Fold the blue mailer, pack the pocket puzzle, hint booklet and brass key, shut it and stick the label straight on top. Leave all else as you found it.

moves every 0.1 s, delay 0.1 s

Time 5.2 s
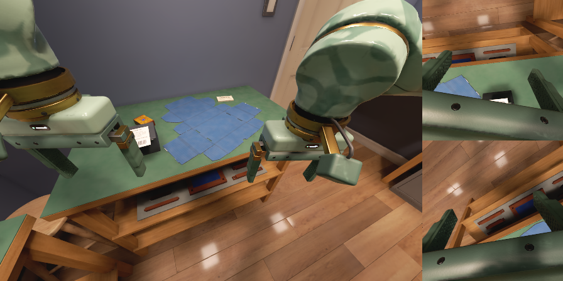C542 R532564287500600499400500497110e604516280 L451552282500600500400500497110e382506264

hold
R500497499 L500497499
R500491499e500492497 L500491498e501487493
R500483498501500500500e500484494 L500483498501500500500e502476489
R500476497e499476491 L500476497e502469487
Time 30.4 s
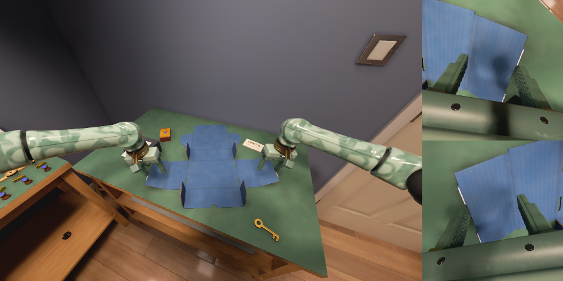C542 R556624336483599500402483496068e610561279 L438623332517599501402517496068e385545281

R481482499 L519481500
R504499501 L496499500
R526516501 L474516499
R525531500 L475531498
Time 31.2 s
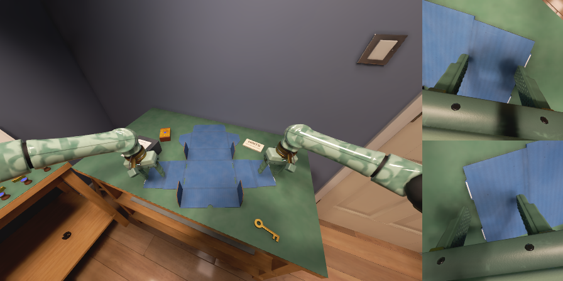C542 R558632336478597499403478495066e610565277 L437632331522598500403522496066e384551278

R490476498500501516500 L510477499501500484500
R486473499499500519500 L514473500501500481500
R482474499499499519500 L518473501501500481500
R479476499499499514500 L521475501500500485500e497498497
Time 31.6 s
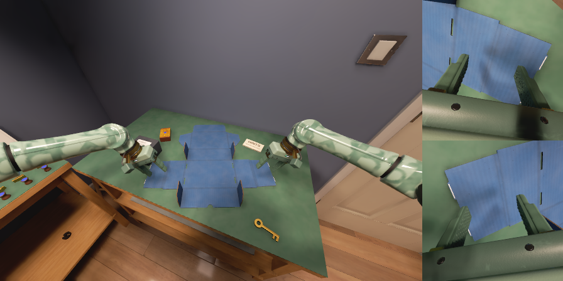C542 R552622336455589498411455496066e613565274 L443622332545589502411545496066e379552274

R478476499499500510500 L522476501500500490500
R477472498 L523473500
R477470498 L523470499
R473469498 L527468500
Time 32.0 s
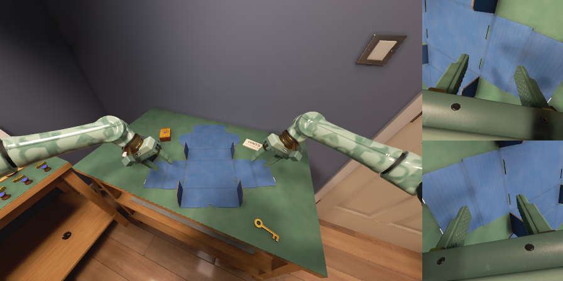C542 R543611335447585498415447497066e612562276 L452611332553585502415553496066e380548276

R467470498 L533470501
R461474498 L539475501
R457479497 L542480501
R461488497 L539488501
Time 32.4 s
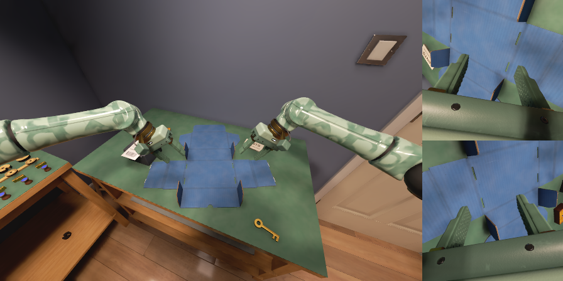C542 R527600335447585498415447497066e606559284 L467600333552585502415553496066e387543283

R468495498 L532495501
R471499499 L528499500e518496513
R476497499501500499500 L524497500500500501500
R496488499501500494500 L505488499500500507500
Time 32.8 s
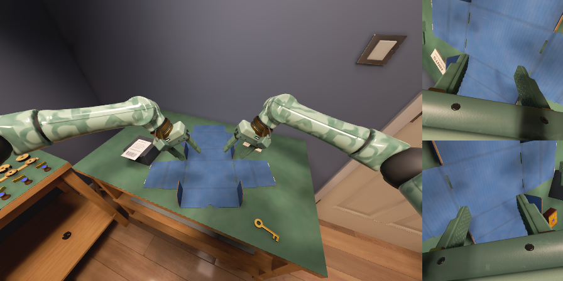C542 R515599334448585498415448497066e599558289 L480599333552585502415552496066e396541289

R518478499501500488500 L483478499500500513500
R533478500501500484500 L467478498500500516500
R536486501501499484526 L463487495500500516470
R527496503502493487500 L475505487504499515500
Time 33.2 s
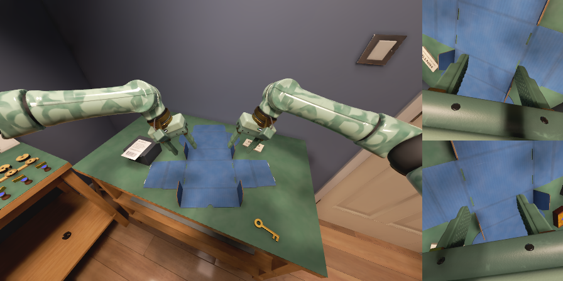C542 R525591335465594499406465495078e600548290 L470591333534594502406534496046e395531288

R514503504504487492500 L491520477508499513500
R505506504505483494500 L500527471511498512500
R503506505506482495500 L501528470511498512500
R503506505506482495500 L502528470511498511500
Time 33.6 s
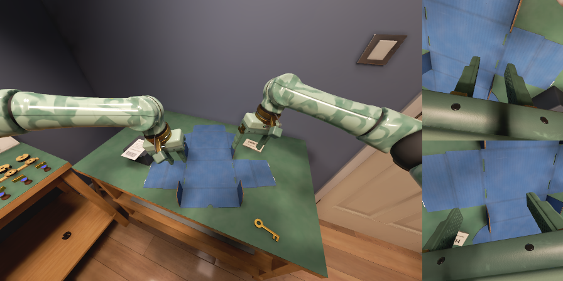C542 R529593337475597499407476473092e598548291 L468601322516597516401517497036e395528287

R502506505505483495500 L502527470511498511500
R501506504505483494500 L502527470511498511500
R501506504506483494500 L502524472511499511500
R501506503506483495500 L502515482507499507500
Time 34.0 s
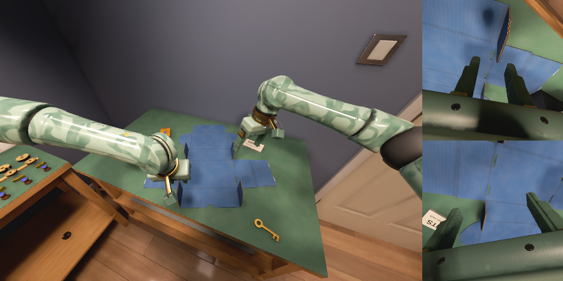C542 R530596339483599501415486448092e596549293 L469612310501595532400502496036e404529292

R501505503505483495500 L501505493
R499505503505483495500
R498505503506483495500
R499506502506483495500
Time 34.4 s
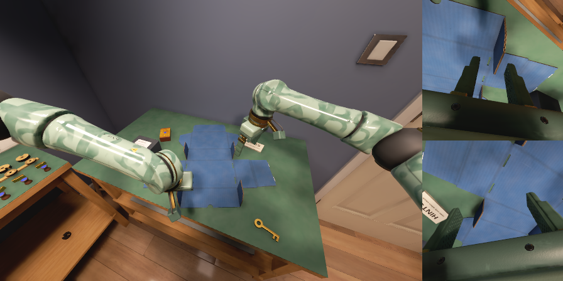C542 R530598340489599506430496428092e594551293 L469613309498594534400500496036e406529293

R499506502505483495500
R498505502505483495500
R497505501506483495500
R497505500506483495500
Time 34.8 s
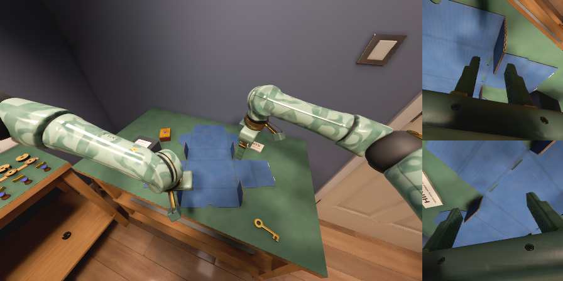C542 R529601341494599511451507413092e592553294 L469613309498594534400500496036e406529293

R497505500505483495500
R497505500505483495500
R497506499506482495500
R497506498506482495500
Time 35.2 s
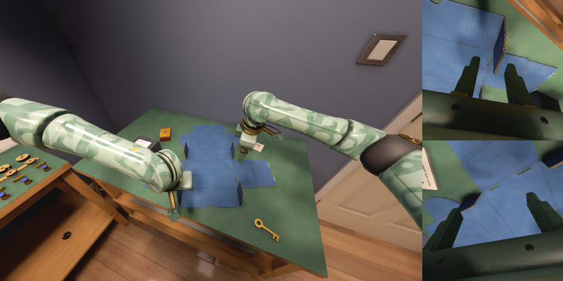C542 R528603341497598518475517405092e591556294 L469613309498594534400500496036e406529293

R497506498505483495500
R497506497505483495500
R497506497505484495500
R498503497503490497500
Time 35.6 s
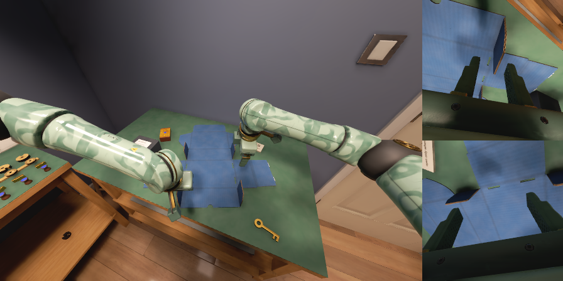C542 R527606340499597525501525403092e591559293 L469613309498594534400500496036e406529293

hold
hold
R500500500
R502500499500503501474 L497499501500500500530
R511502495498515503500 L485494507497500499500
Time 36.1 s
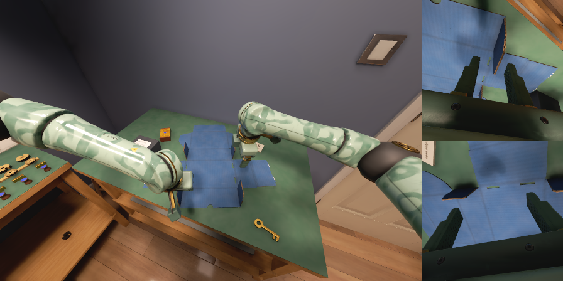C542 R526606340499597525504526403092e591559293 L469613309498594534400500496039e406529293

R522503491495528505500 L472488514494501498500
R527504489494535506500 L465487519492501498500
R528504490494536506500 L464490520492501498500
R529505491494536506500 L464495522492501498500
